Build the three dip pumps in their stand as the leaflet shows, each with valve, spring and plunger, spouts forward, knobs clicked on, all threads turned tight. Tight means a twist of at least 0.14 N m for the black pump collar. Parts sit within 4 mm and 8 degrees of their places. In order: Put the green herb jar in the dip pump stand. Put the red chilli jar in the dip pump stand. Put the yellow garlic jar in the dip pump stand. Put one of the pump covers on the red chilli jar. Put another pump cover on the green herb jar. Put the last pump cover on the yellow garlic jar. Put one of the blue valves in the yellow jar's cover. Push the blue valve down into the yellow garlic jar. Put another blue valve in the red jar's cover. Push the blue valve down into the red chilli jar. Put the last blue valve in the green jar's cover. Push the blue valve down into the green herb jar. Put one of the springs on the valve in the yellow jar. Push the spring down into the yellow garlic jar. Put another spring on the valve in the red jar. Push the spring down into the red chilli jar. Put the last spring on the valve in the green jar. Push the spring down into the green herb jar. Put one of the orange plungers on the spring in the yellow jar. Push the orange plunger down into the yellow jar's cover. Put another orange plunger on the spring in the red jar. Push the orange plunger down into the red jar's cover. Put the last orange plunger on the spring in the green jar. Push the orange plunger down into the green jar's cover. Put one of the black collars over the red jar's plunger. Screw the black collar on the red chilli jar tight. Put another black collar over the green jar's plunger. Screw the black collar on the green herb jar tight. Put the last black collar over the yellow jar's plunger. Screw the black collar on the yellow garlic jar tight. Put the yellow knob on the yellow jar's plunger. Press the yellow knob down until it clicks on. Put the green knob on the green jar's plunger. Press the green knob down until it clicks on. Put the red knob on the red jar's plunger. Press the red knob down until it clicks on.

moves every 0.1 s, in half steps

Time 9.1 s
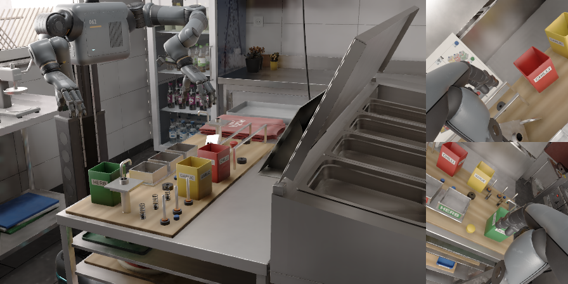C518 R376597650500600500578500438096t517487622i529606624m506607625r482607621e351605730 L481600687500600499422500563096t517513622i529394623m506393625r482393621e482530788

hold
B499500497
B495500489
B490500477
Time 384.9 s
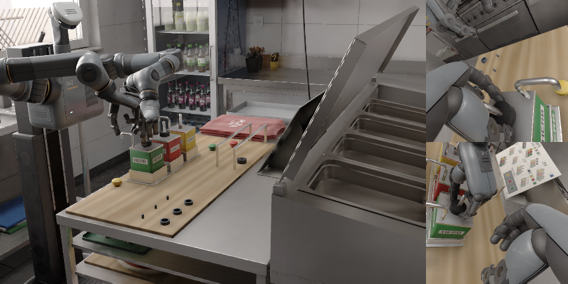C518 R429604608497600499588503547036t517521624i526573625m506573625r487540566e322560602 L440623641500600500491500600018t517478624i525431625m506456565r487459557e456573754

L500500500498522501500
L500500500500514500500
L499500498500510500500
L497500499500510500500
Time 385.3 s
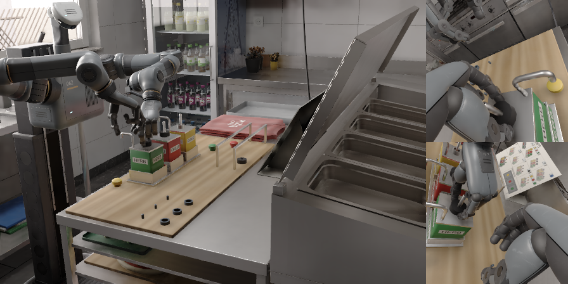C518 R429604608497600499588503547036t517521624i526573625m506573625r487540566e322560602 L440623641500600500503500600019t518479624i525432625m506455563r487458556e456573754

L498500501500510500500
L500500500500510500500t500483496i499515496r500499500
L497500499500510500500
L497500499500510500500
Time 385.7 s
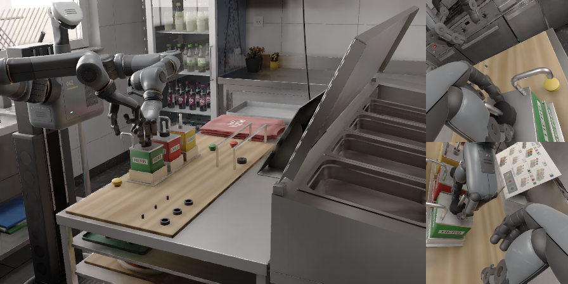C518 R429604608497600499588503547036t517521624i526573625m506573625r487540566e322560602 L440623641500600500510500600019t518479624i525432625m506455563r486457556e456574754

L500500500500512500500
L500500500500512500500t499484496e499496498
L497500499500510500500
L497500499500510500500
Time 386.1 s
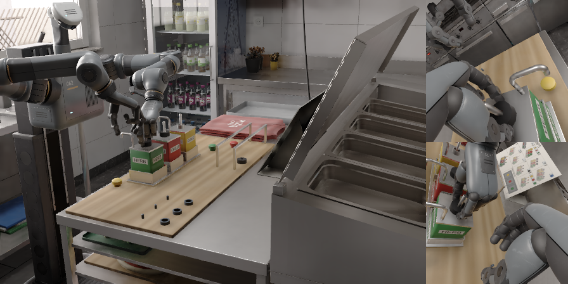C518 R429604608497600499588503547036t517521624i526573625m506573625r487540566e322560602 L440623641500600500517500599019t518479624i525431625m506455563r486457556e456574754

L500500500500498500500
hold
hold
hold
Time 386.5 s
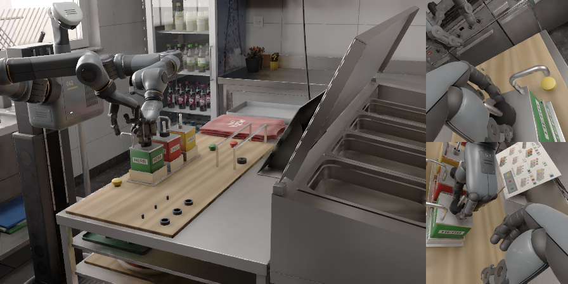C518 R429604608497600499588503547036t517521624i526573625m506573625r487540566e322560602 L440623641500600500516500599019t517479623i525432625m506455563r486457556e456574754

hold
L500500500500506500500
L500500500500510500500
L498500501500512500500
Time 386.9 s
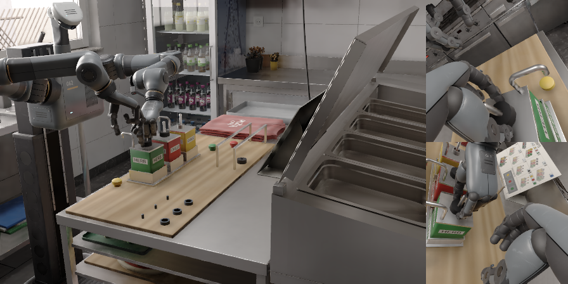C518 R429604608497600499588503547036t517521624i526573625m506573625r487540566e322560602 L440623641500600499520501598019t517479623i525432625m506455563r486457556e456574754

L498498501500512500500
L498500501500508500500
hold
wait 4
Lt498484496
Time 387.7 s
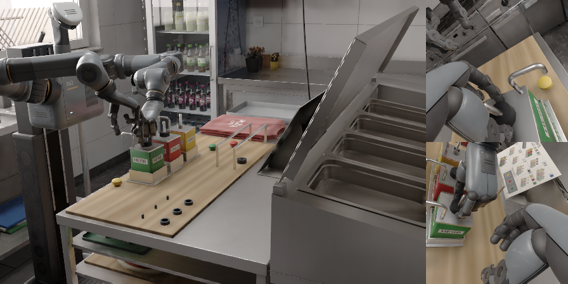C518 R429604608497600499588503547036t517521624i526573625m506573625r487540566e322560602 L440623641500600499523501597019t517479623i525432625m506455563r486457556e456575754

hold
hold
Lt500492499i500507498
Lt501500500i500500501
Lt501501500i500499500
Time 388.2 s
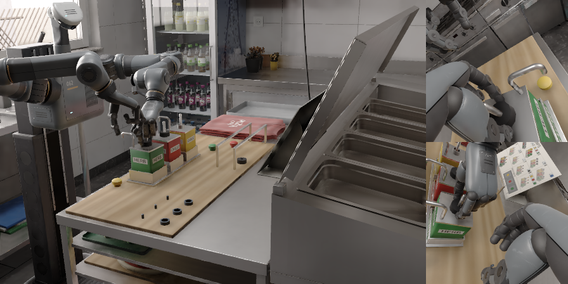C518 R429604608497600499588503547036t517521624i526573625m506573625r487540566e322560602 L440623641500600499524501597021t517480624i526430626m506455563r486457556e456575754

Lt500502500i500499500
L500500500500502500500t500502500i500498499
Lt500502500i500497500
Lt500505500i501494500m500501504r500501504
Lt500503500m500502507r500503506
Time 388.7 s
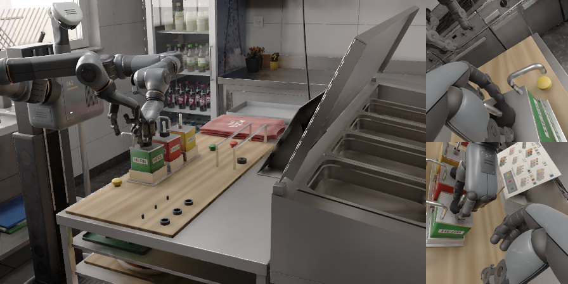C518 R429604608497600499588503547036t517521624i526573625m506573625r487540566e322560602 L440623641500600499525501597025t517483624i526427625m506455564r486457557e456575754

Lt500501500m500501508r500503507
Lm500500507r500501506
Lm500499505r500500504
Lm500500503r500500503
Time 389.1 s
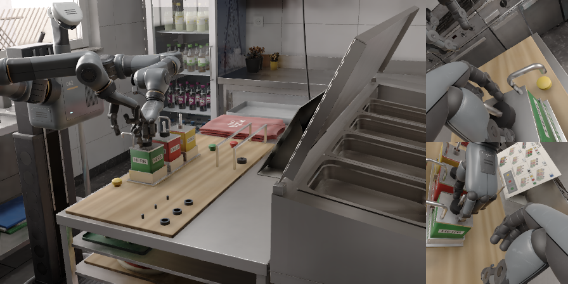C518 R429604608497600499588503547036t517521624i526573625m506573625r487540566e322560602 L440623641500600499525501597028t517484624i526423625m506456573r487460565e456575754

Lm500500502
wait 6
L501498502
hold
hold
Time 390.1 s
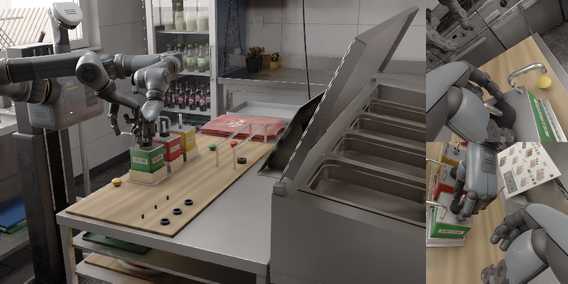C518 R429604608497600499588503547036t517521624i526573625m506573625r487540566e322560602 L440622641500600499525501597028t517484624i526423625m506456575r487460567e456575754

L500500500
L500498500
L500488500
L500474500
L500458500
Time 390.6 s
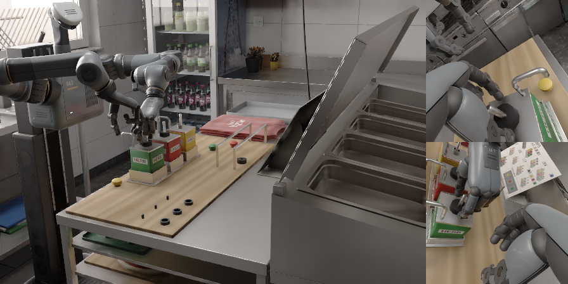C518 R429604608497600499588503547036t517521624i526573625m506573625r487540566e322560602 L440619641500600499525501597028t517484624i526423625m506456575r487460567e456574754

L500450500
L500454500
L500466500
L500482500
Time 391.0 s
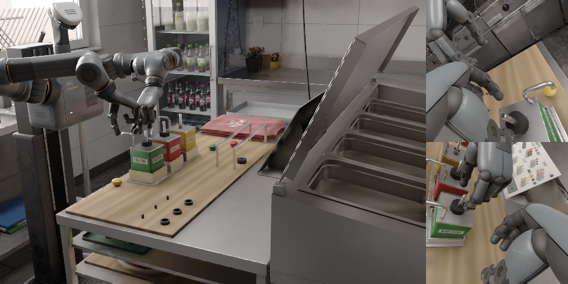C518 R429604608497600499588503547036t517521624i526573625m506573625r487540566e322560602 L440610641501600499525501597028t517484624i526423625m506456575r487460567e456570753

hold
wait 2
Lt515495501i501491500m500500505r500500501
Lt541472493i503468495m500489531r500501515
Lt553450478i505447483m500446550r499474546
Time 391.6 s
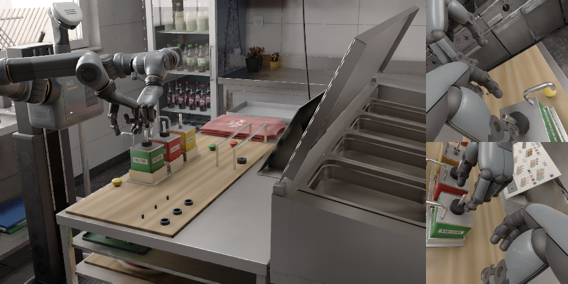C518 R429604608497600499588503547036t517521624i526573625m506573625r487540566e322560602 L440610641500600499525501597027t533478624i527413625m506456584r487461570e456570753

Lt538434461i506449476m500403529r494424547
Lt501434455m500402496r492402519
Lt485456469i502487489m500439476r492418485
Lt484480486i501493493
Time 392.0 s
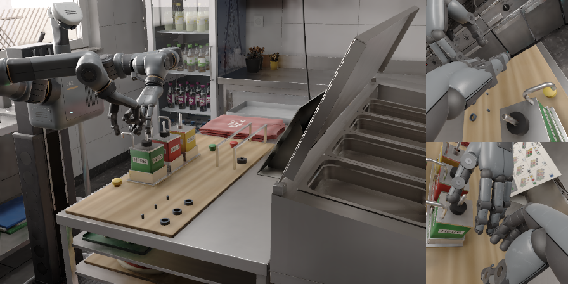C518 R429604608497600499588503547036t517521624i526573625m506573625r487540566e322560602 L440610641500600499525501597028t566403577i533363602m506353608r480369609e456570753

Lt492494497i501495494m500494493
Lm500497497
R499490498 Lm500497497
R496482493501500497500 L501500502t500500499m500498498r500499499
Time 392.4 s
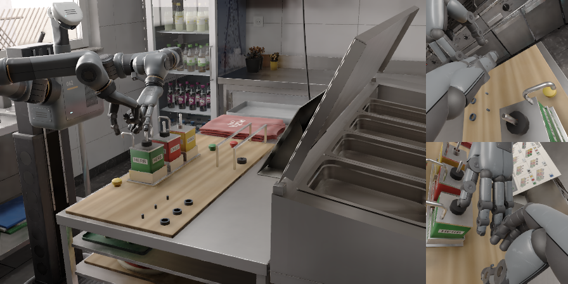C518 R429604608497600499588503547036t517521624i526573625m506573625r487540566e322560602 L440610641500600499525500597028t559397574i533358597m506348602r478356598e456570753

R487484477 L510502517498494501500t500500499m500499499e503494521
R476492463501500497500 L523506535497488502500t499500500
R477498465501500497500 L538512559495482503500
R485498474501500497500 L550518580495476503500
